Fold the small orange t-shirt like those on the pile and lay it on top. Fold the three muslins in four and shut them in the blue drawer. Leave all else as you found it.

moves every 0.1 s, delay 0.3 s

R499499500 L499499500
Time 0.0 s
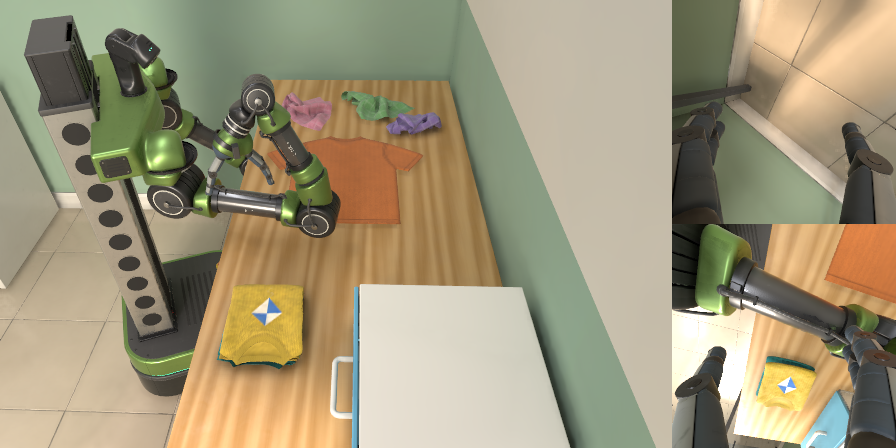C542 R443693494499600500595501532126t500425646i512574647m488574647e489717495 L514849668545588516417548472126t500575645i512426647m488426647e422778637

hold
L497499499500500499500
L494499498500500498500
L490500497
L485500495501500497500
L480501493
L476502492501500497500
L473502491
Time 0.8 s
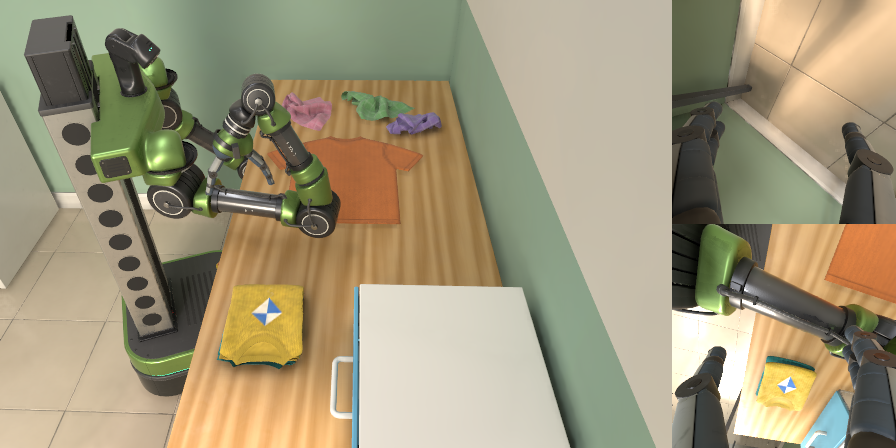C542 R443693494499600500595501532126t500425646i512574647m488574647e489717495 L512849667547587516418549472126t500575645i512426647m488426647e420780636

L469504490501500498500
L467504489
L465505488
L463505487500500499500
L460506486
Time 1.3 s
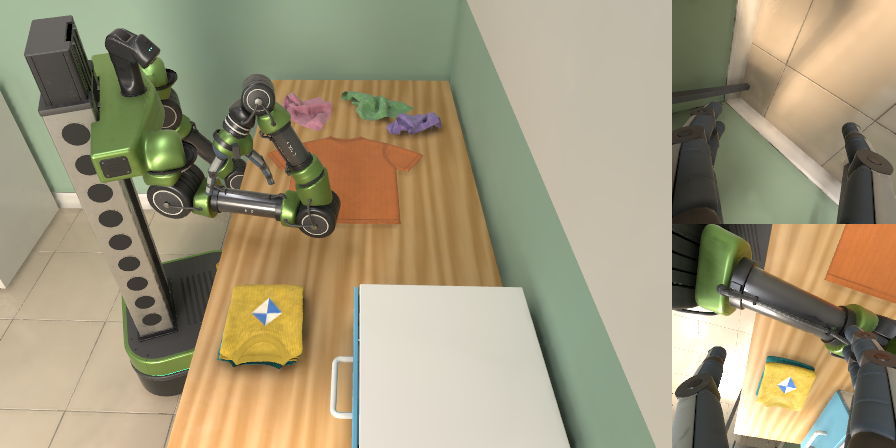C542 R443693494499600500595501532126t500425646i512574647m488574647e489717495 L502850664549585517419552472126t500575645i512426647m488426647e407790632

L458506485
L456506485
L455505484
L453505484
L451504483
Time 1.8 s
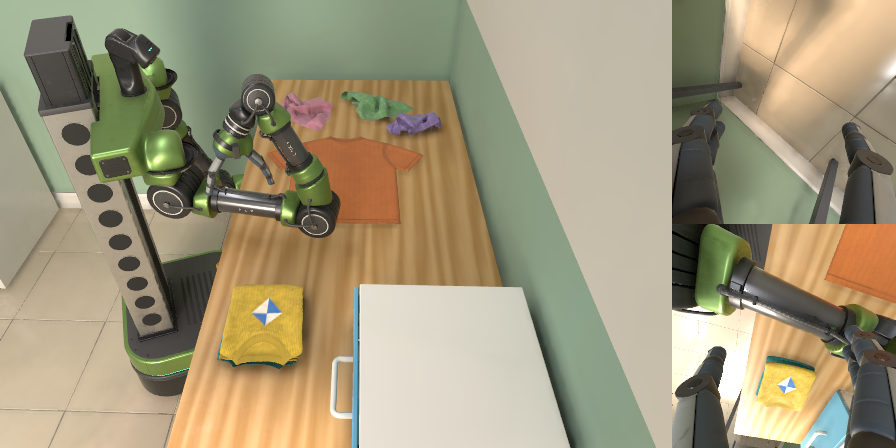C542 R443693494499600500595501532126t500425646i512574647m488574647e489717495 L485852658550585517420553473126t500575645i512426647m488426647e391798626

L450504483500500501500
L449503483
L448502482499500502500
L446502481499500502500
L444501481499500503500
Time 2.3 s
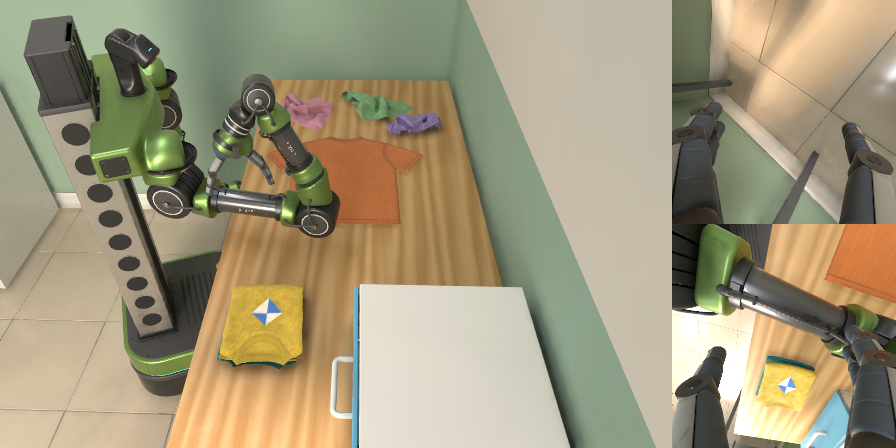C542 R443693494499600500595501532126t500425646i512574647m488574647e489717495 L465854651550585517420553473126t500575645i512426647m488426647e372803619

L442500480499500503500
L440499479499500503500
L439498479498500504500
L438497479498500504500
L437495478498500505500
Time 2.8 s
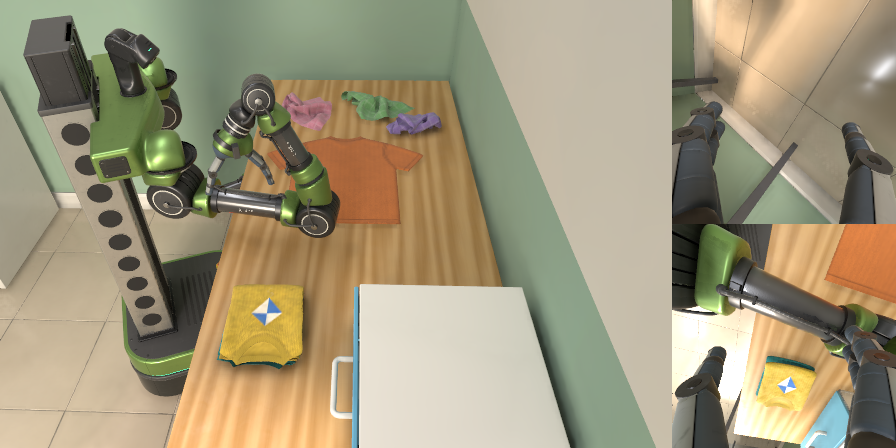C542 R443693494499600500595501532126t500425646i512574647m488574647e489717495 L442855643547587516418550472126t500575645i512426647m488426647e351803612

L436493478498500505500
L435491477498500506500
L438490479498500506500
L443489481498500505500
L455490485499500504500
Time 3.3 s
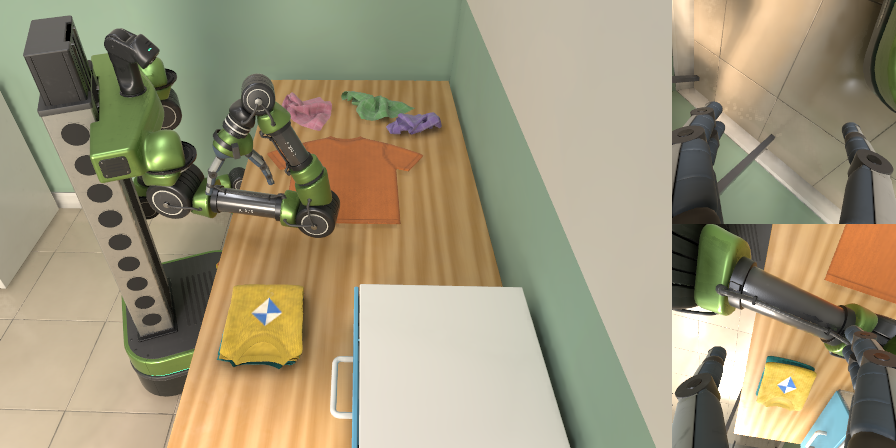C542 R443693494499600500595501532126t500425646i512574647m488574647e489717495 L416853634542590514415544471126t500575645i512426647m488426647e328797604

L468492489499500503500
L481495493
hold
L496499499
hold
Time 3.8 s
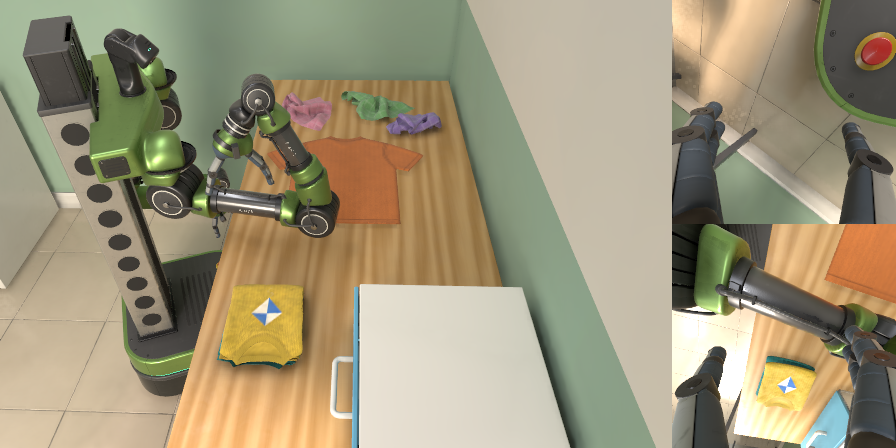C542 R443693494499600500595501532126t500425646i512574647m488574647e489718495 L396849627536593512412538470126t500575645i512426647m488426647e310787598

hold
L499500500
hold
hold
L499500500
hold
L499500500
L499500500
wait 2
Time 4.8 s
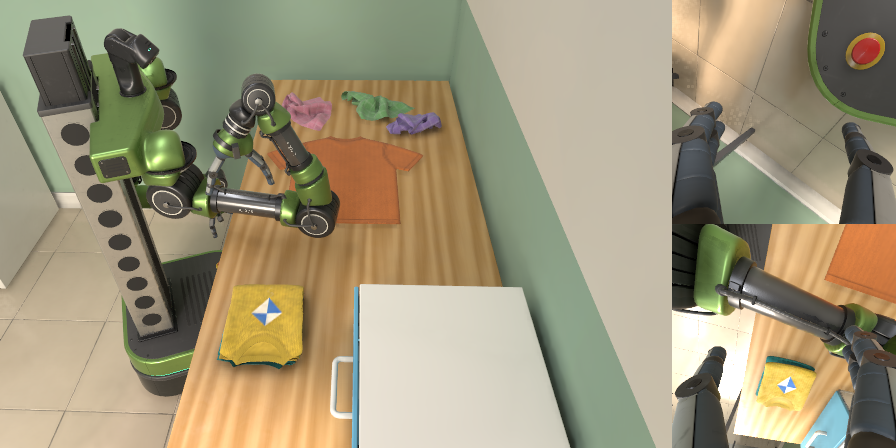C542 R443693494499600500595501532126t500425646i512574647m488574647e489718495 L394849627535593512412537470126t500575645i512426647m488426647e308786597

hold
R498498501 L499498500
R498495501e500495500 L499495500e501496500
R499490500e500491500 L500490500e501491501
R499486500e500487500 L500486500e501486501
R499482500e500483500 L500482500e501482501
R499479500e500479500 L499479500e501478500
R499474500e500475500 L499475500e501476500
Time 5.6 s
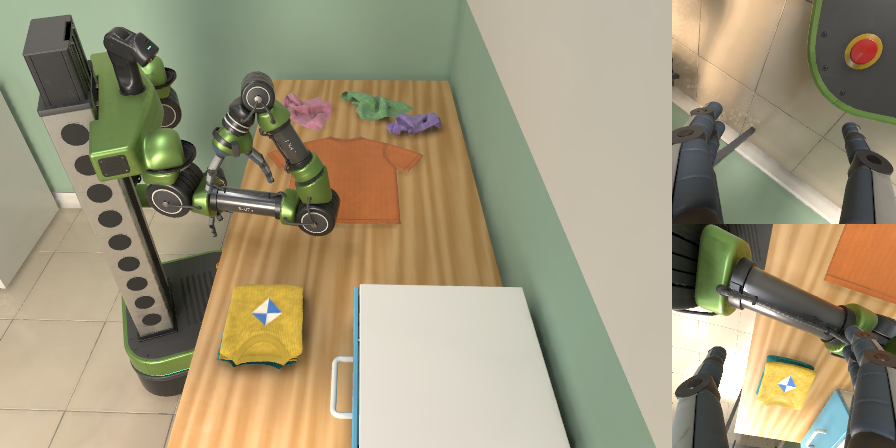C542 R443691495499600500595501532126t500425646i512574647m488574647e489716495 L394847627535593512412537470126t500575645i512426647m488426647e308785597

R499470500e500471500 L499471500e501475500
R498468501e501468500 L500469500e501475500
R498470501e500471501 L500471500e501475500
R499473501e500474501 L500473500e501475500
R499475500e500476500 L499475500e501475500
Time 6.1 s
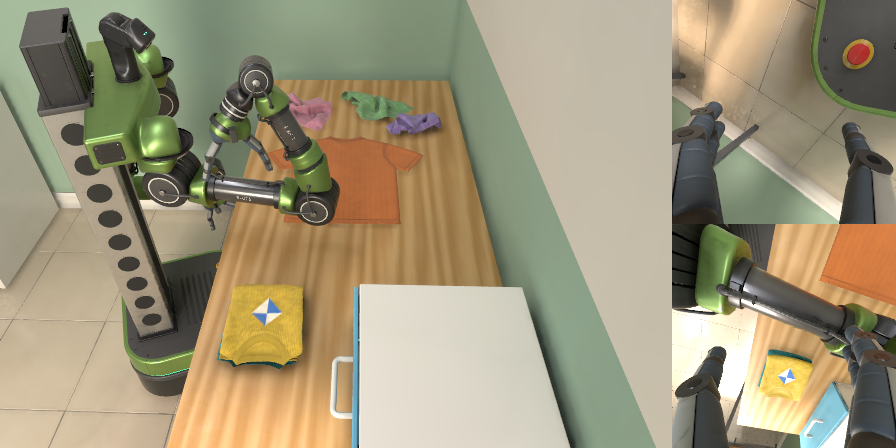C542 R443681494499600500595501532126t500425646i512574647m488574647e489707495 L394837627535593512412537470126t500575645i512426647m488426647e308776597

R499475500e500475500 L499475500e501475500
R498474500e500474500 L499474500e501475500
R498474500e500475500 L499475500e501475500
R498475500e500475500 L499475500e501475500
R499476500e500476500 L499476500e501475500
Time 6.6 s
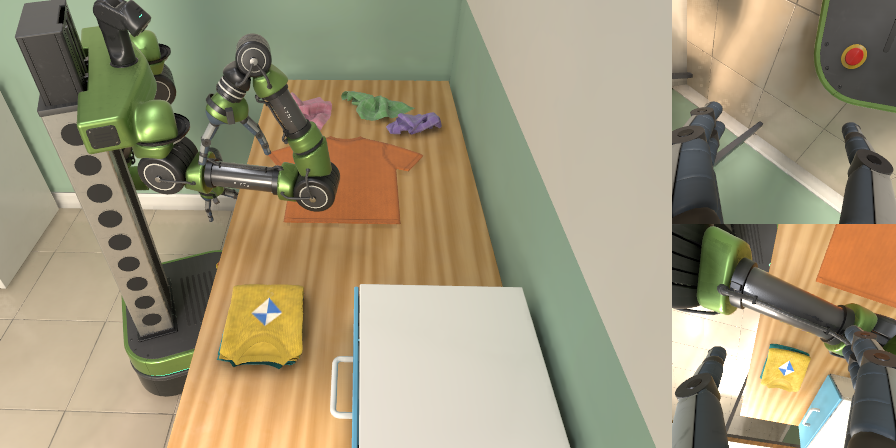C542 R443670495499600500595501532126t500425646i512574647m488574647e489695495 L394826627535593512412537470126t500575645i512426647m488426647e308765597

R499474500e500475500 L500474500e501475500
R499474500e500474500 L500474500e501475500
R498473501e500474500 L500474500e501475500
R498474501e500475500 L499475500e501475500
R498474501e500474500 L499475500e501475500
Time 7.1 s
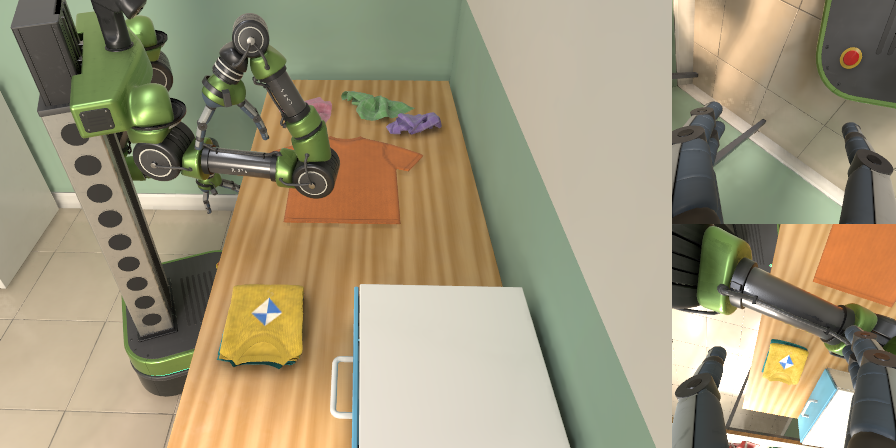C542 R443659494499600500595501532126t500425646i512574647m488574647e489685495 L394815627535593512412537470126t500575645i512426647m488426647e308755597

R499476500e500477500 L499476500e501475500
R499476500e500476500 L499476500e501475500
R499475500e500476500 L499475500e501475500
R498474500e500474500 L499474500e501475500
R498473500e500474500 L499474501e501475500
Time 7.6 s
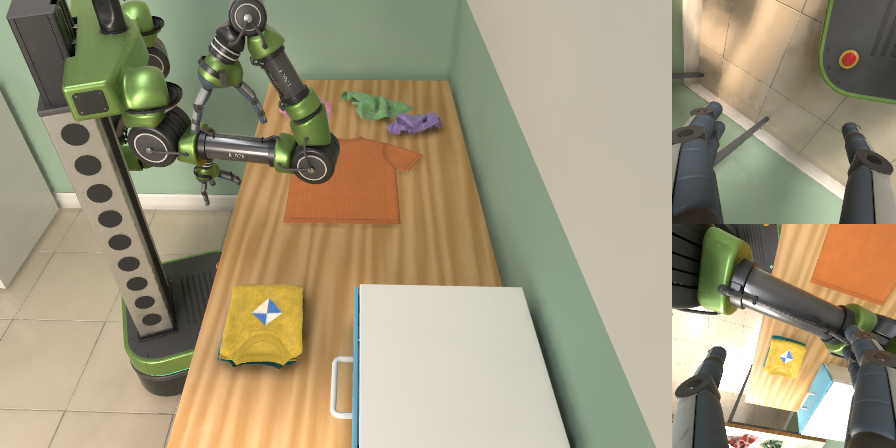C542 R443649495499600500595501532126t500425646i512574647m488574647e489674495 L394805627535593512412537470126t500575645i512426647m488426647e308745597

R498474500e500474500 L499474501e501475500
R499476500e500476500 L499476500e501475500
R499476501e500476500 L500476500e501475501
R498473501e500474500 L499474500e501474501
R498472501e500473500 L499473500e501474500
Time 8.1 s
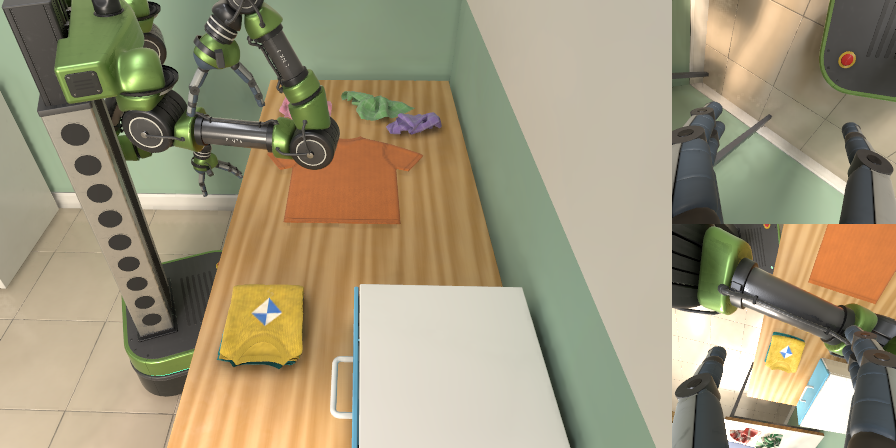C542 R443638494499600500595501532126t500425646i512574647m488574647e489664495 L394794627535593512412537470126t500575645i512426647m488426647e308734597

R498473500e500474500 L499474500e500474500
R498475500e500475500 L499475500e501475500
R499476500e500476500 L499476500e501475500
R499474500e500475500 L499474500e501475500
R499474500e500475500 L499475500e501475500
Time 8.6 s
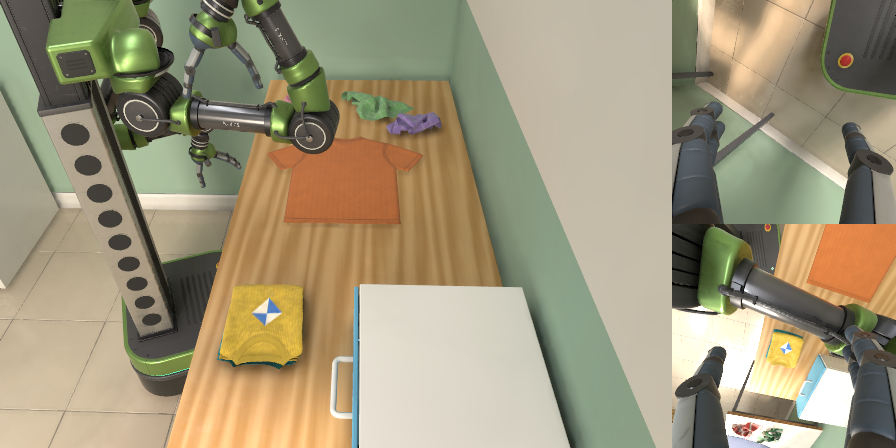C542 R443628495499600500595501532126t500425646i512574647m488574647e489653495 L394784627535593512412537470126t500575645i512426647m488426647e308723597

R498474500e500474500 L499474500e501475500
R498475501e500476500 L499476500e501475501
R498474501e500474501 L499474500e501475500
R499474501e500475501 L499475500e501475500
R499475500e500476500 L500475501e501475500
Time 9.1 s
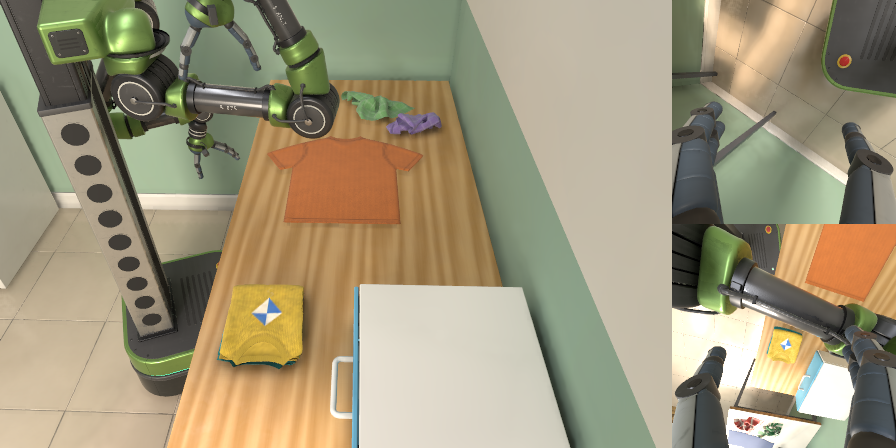C542 R443617494499600500595501532126t500425646i512574647m488574647e489643495 L394773627535593512412537470126t500575645i512426647m488426647e308713597

R498474500e500475500 L499474501e501474500
R498474500e500474500 L499474500e501474500
R498474500e500474500 L499474500e500474501
R498473500e500474500 L499474500e501474501
R498474501e500475500 L499475500e501474501
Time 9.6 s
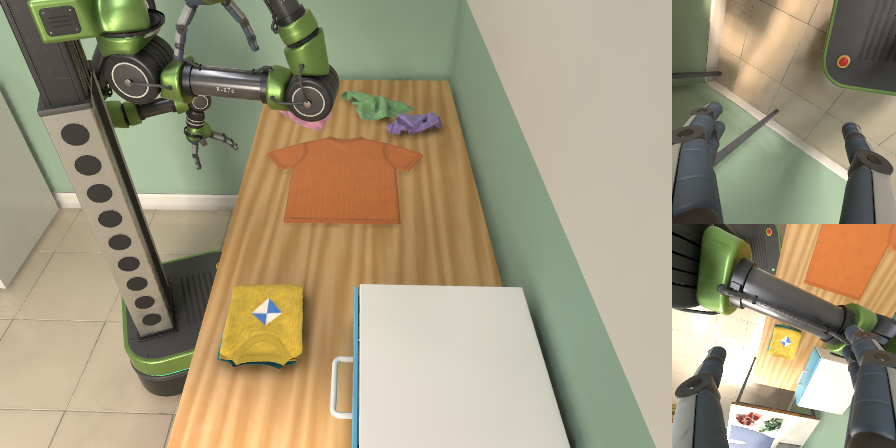C542 R443607494499600500595501532126t500425646i512574647m488574647e489632495 L394763627535593512412537470126t500575645i512426647m488426647e308702597

R498477501e500477501 L499477500e501474500
R498481501e500481501 L499481500e501475500
R498485500e500485500 L499485500e501480500
R499488500 L499489500e501487500
Le501493500
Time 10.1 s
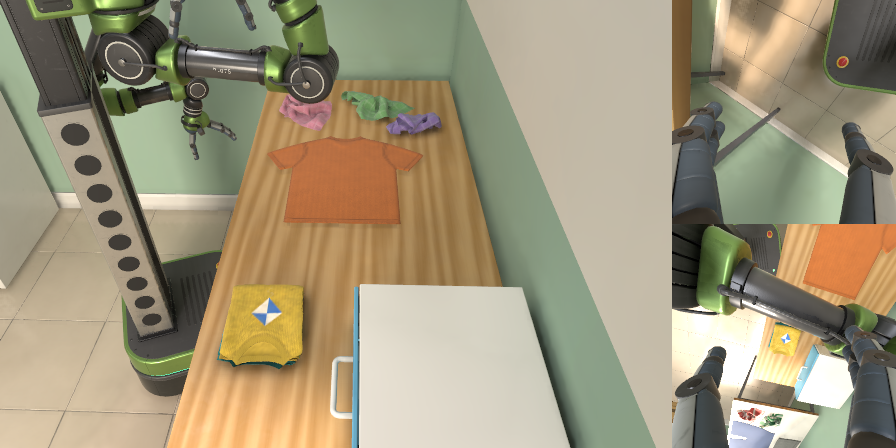C542 R443597495499600500595501532126t500425646i512574647m488574647e489622495 L394753627535593512412537470126t500575645i512426647m488426647e308692597

hold
hold
hold
L503496502500499499500t500498500i500502500m500502500
L508493504501498497500t500490500i500510500m500510500
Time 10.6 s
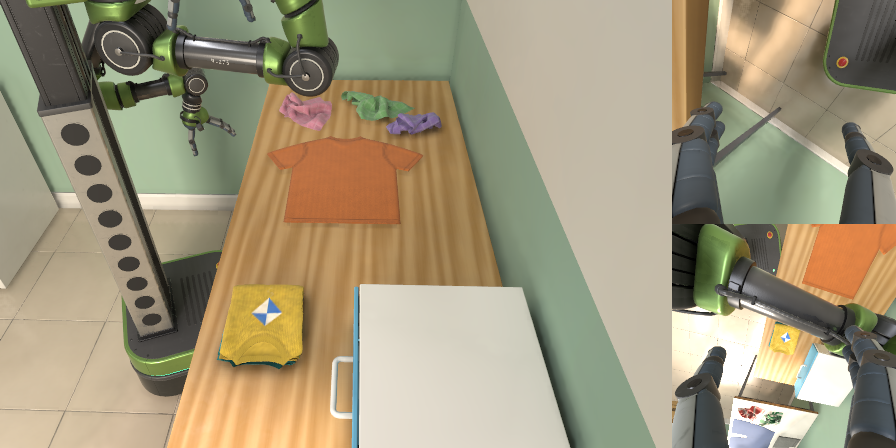C542 R443593494499600500595501532126t500425646i512574647m488574647e489618495 L394749627535593512412537470126t500575645i512426647m488426647e308686597

L517486508502496494500t500488500i500512500m500512500
L525480511503495491500t500489500i500511500m500511500
L534473514504493489500t500489500i500511500m500511500
L539468516504492487500t500489500i500511500m500511500
L541464517504491486500t500489500i500511500m500511500
L541462517504490485500t500489500i500511500m500511500
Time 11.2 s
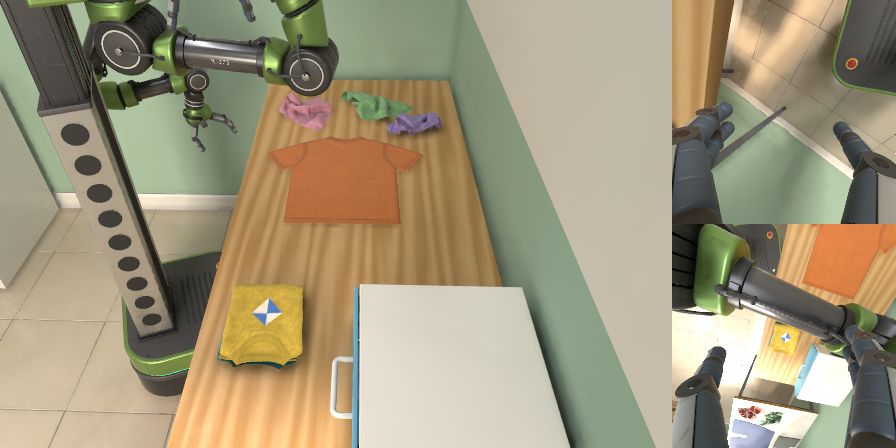C542 R443593494499600500595501532126t500425646i512574647m488574647e489618495 L399746629540591515415542468108t500563646i512438647m488438647e310687598

L541460517503489484500t500489500i500511500m500511500
L540460516502489484500t500489500i500511500m500511500
L540460517501487483500t500489500i500511500m500511500
L540461517500486484500t500497500i500502500m500502500
L541465516498484485500t500489498i500509499m500509499
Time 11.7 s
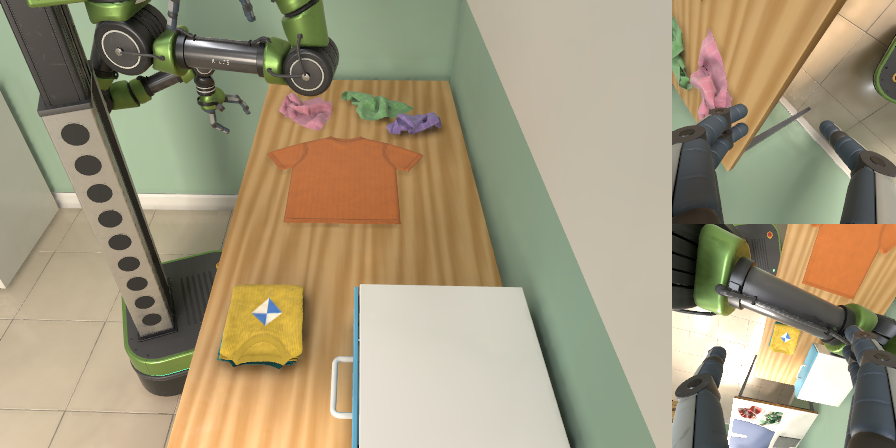C542 R443593494499600500595501532126t500425646i512574647m488574647e489618495 L416731636554580526430560460076t500547646i512454647m488454647e318693601

L540469515496484486500t500498500i500502500m500502500
L539474514494483487500t500490498i500508499m500508499
L538479513492483488500t500501500i500501500m500501500
L537483512490482490500
L536487510488482492500t500504501i500498500m500498500
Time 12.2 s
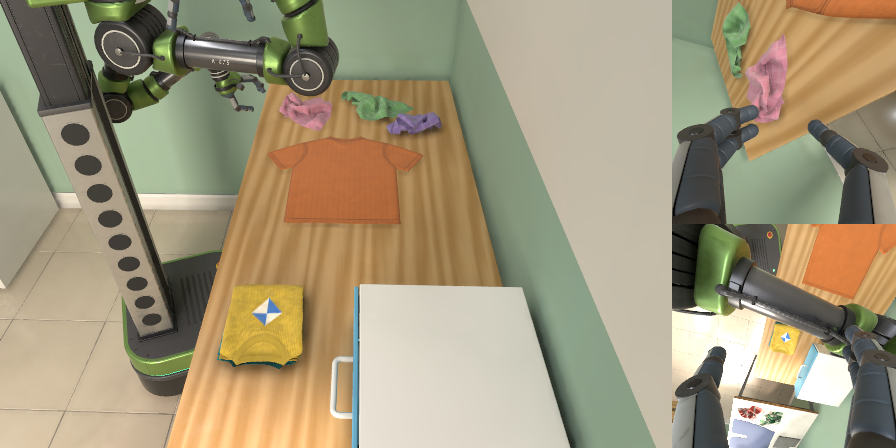C542 R443593494499600500595501532126t500425646i512574647m488574647e489618495 L434716643563568538455572447052t500534645i512465646m488465646e331699606

L534490509487483493500
L534493508486483495500
L533495507486483496500
L533496506486483497500
L532496505485484497500
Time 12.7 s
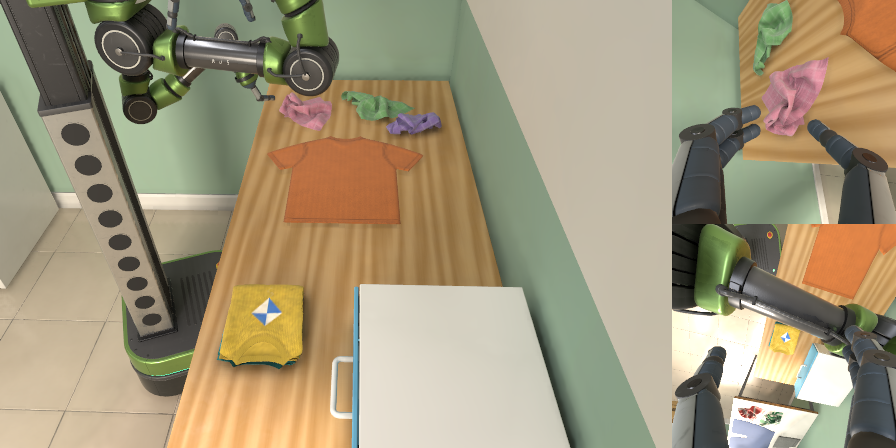C542 R443593494499600500595501532126t500425646i512574647m488574647e489618495 L450709648561565544480567429052t500535645i512466646m488466646e348703611

L532495505485484498500
L533493505485484499500
L533492504485484500500
L533492503484484501500
L533493502484484501500
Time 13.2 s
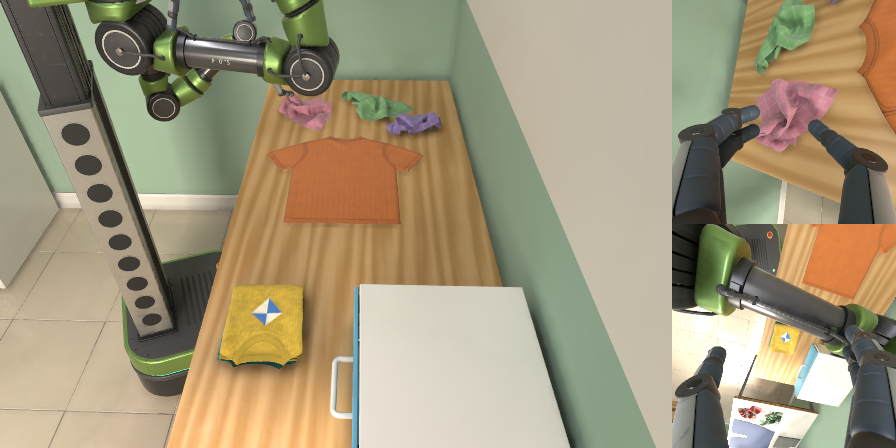C542 R443593494499600500595501532126t500425646i512574647m488574647e489617495 L464707650553572544502551414053t500536646i512466646m488466646e364704617

L532494501484484503500
L531495499484485504500
L529496498484486505500
L529496497484486506500
L528497496484486507500
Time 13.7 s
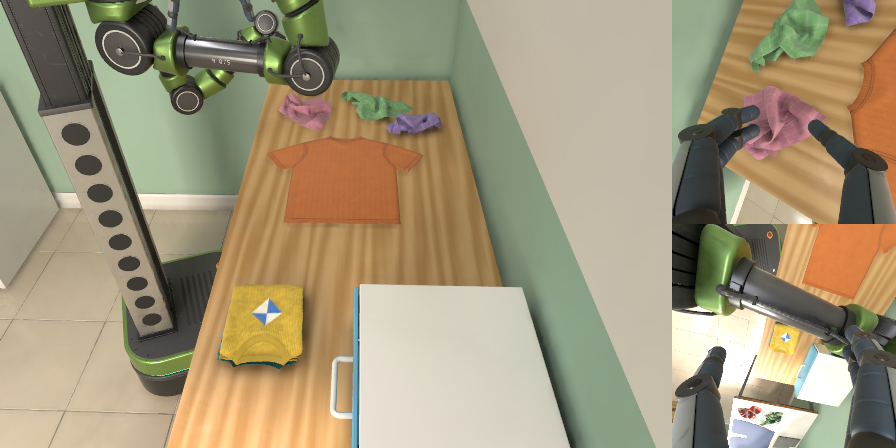C542 R443593494499600500595501532126t500425646i512574647m488574647e489617495 L478705651542582538523531408053t500536646i512466646m488466646e382701623

L527497494484486508500
L525497493484487509500
L523497492485487510500
L522497492486487511500
L520497491486488511500
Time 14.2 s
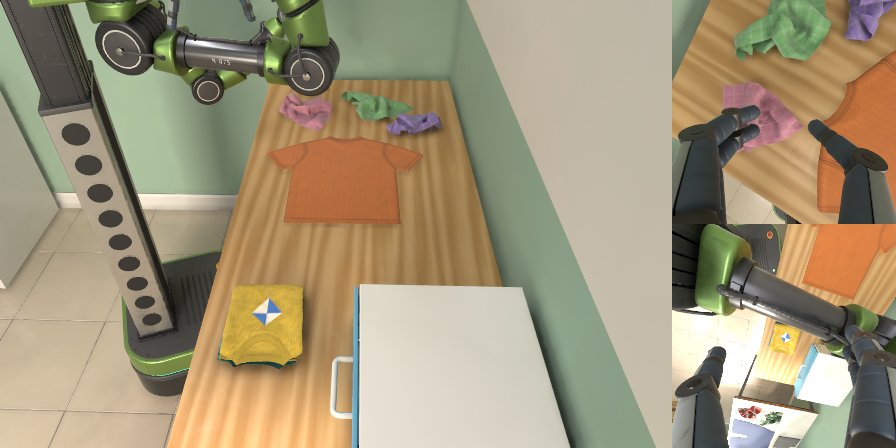C542 R443593494499600500595501532126t500425646i512574647m488574647e489617495 L490704649526593525540513409053t500536646i512466646m488466646e398695628

L518497491487489511500
L515497492489490510500
L510497493492492507500
L506498495494495505500
hold
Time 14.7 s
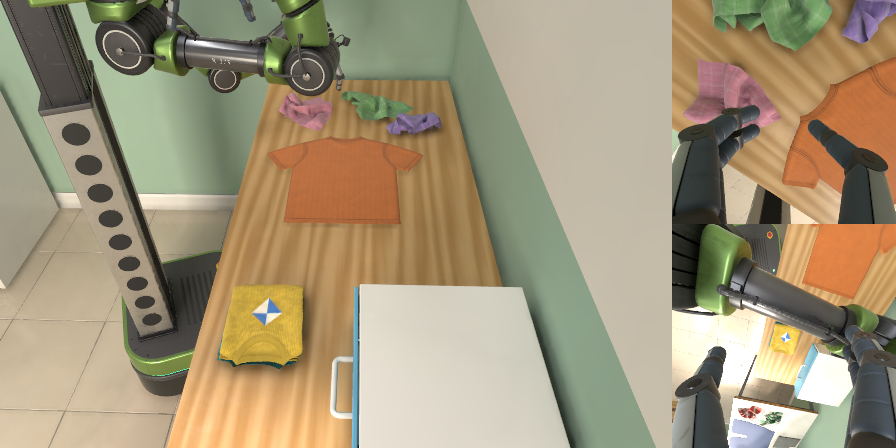C542 R443593494499600500595501532126t500425646i512574647m488574647e489617495 L499704645508599508555503417053t500536646i512466646m488466646e412687632

hold
hold
hold
hold
hold
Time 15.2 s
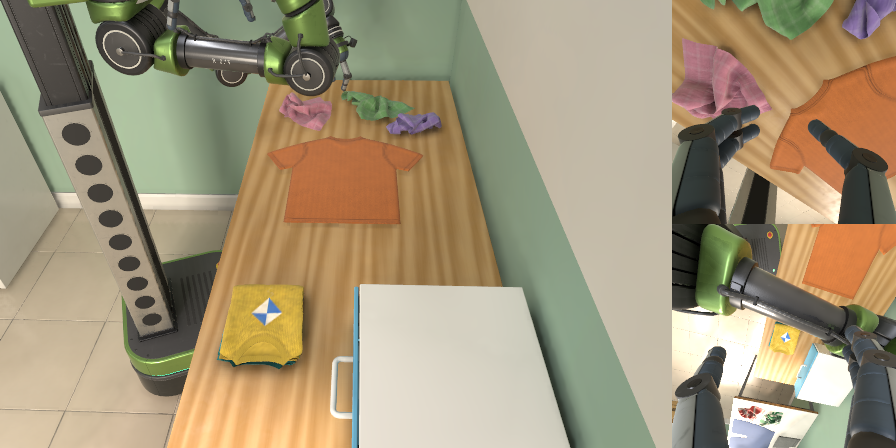C542 R443593494499600500595501532126t500425646i512574647m488574647e489617495 L502703643499600500561500421053t500536646i512466646m488466646e417683633

L499499501
hold
L499498501500499500500
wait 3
B501500499
B505502491
L499500500 B513504476
B523506460
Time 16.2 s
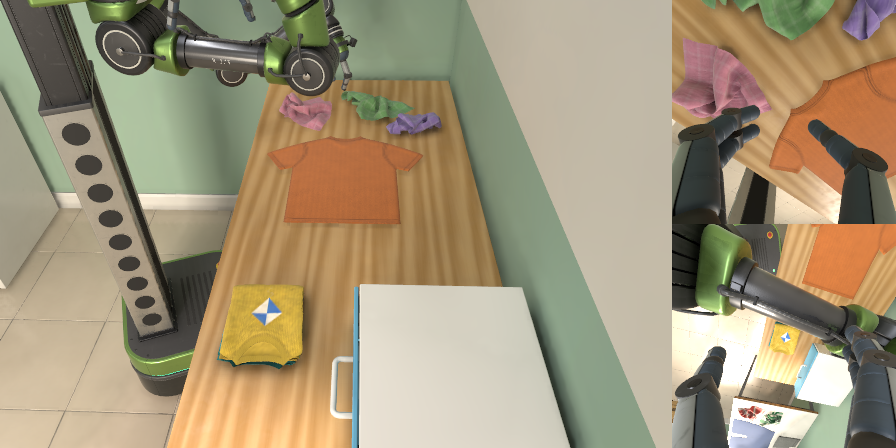C542 R443593494499600500595501532126t500425646i512574647m488574647e489617495 L502703643499600500562500421053t500536646i512466646m488466646e417683633

B531508447
B536510438
B538510434
R496499500 B537509434
B534508440
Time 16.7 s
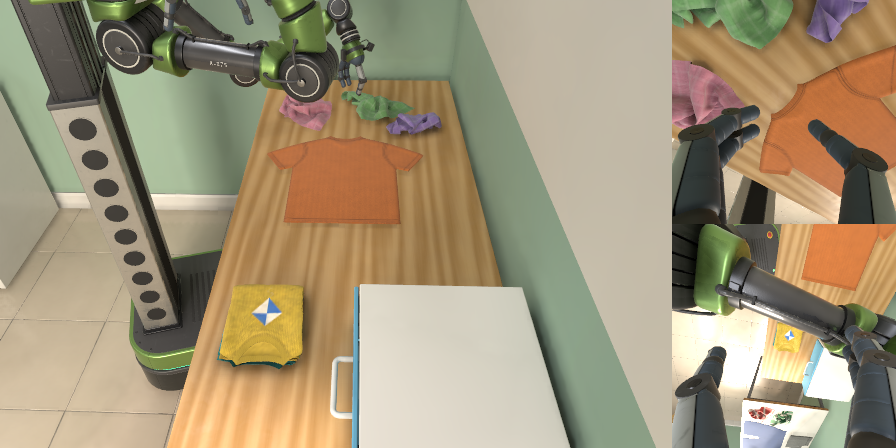C542 R443593491500600500598500522126t500425646i512574647m488574647e489618487 L518703632500600500553500415053t500536646i512466646m488466646e433683632

B528507451
B520506465
B510503481
hold
hold
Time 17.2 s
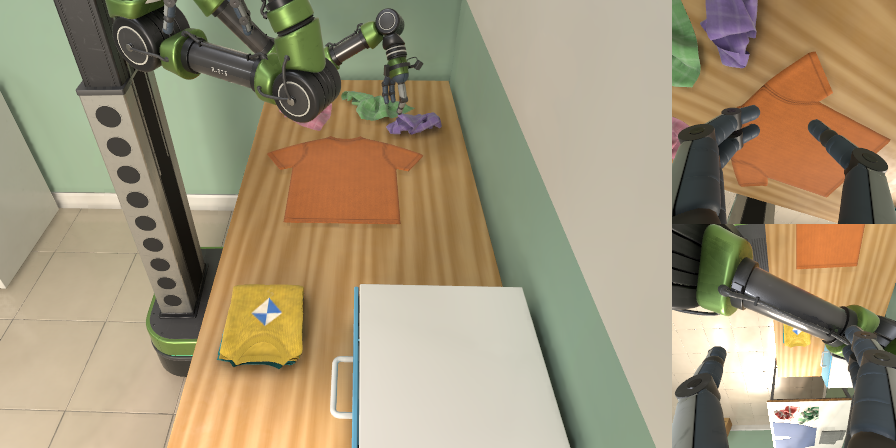C542 R443593483499600500600501499126t500425646i512574647m488574647e486617468 L549703603499600500532501405053t500536646i512466646m488466646e464683623

hold
hold
hold
hold
hold
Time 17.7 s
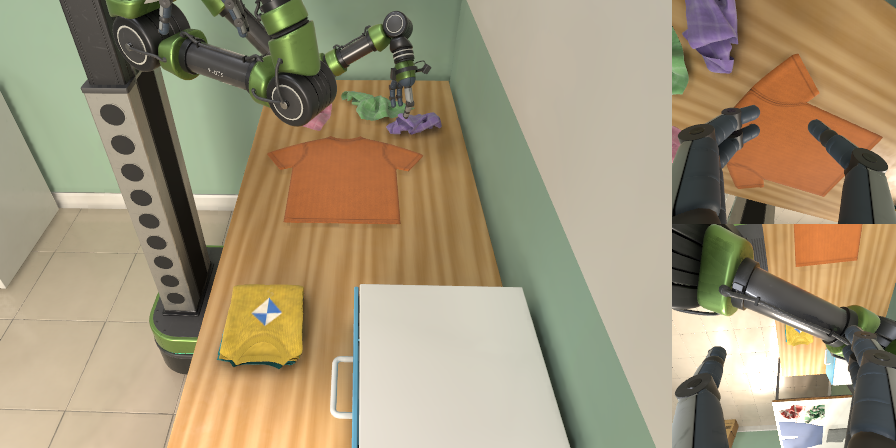C542 R441593482500600500600500495126t500425646i512574647m488574647e485617465 L551703599500600500529500404053t500536646i512466646m488466646e468683621

hold
hold
hold
R499500501500500501500
R499501502500501502500
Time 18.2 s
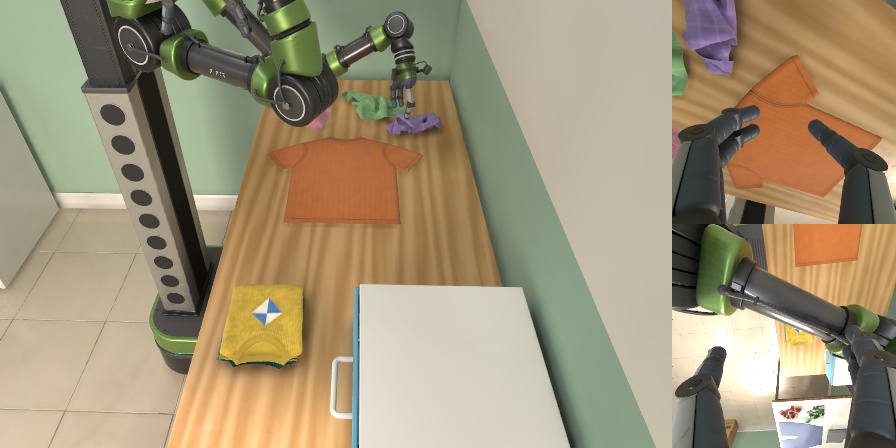C542 R442593482499600500600501496126t500425646i512574647m488574647e486617466 L552703599499600500529500404053t500536646i512466646m488466646e469683621

R498502502501502503500
R497503502501504504500
R496504502501505506500
R496505503501506508500
R496506504501506509500
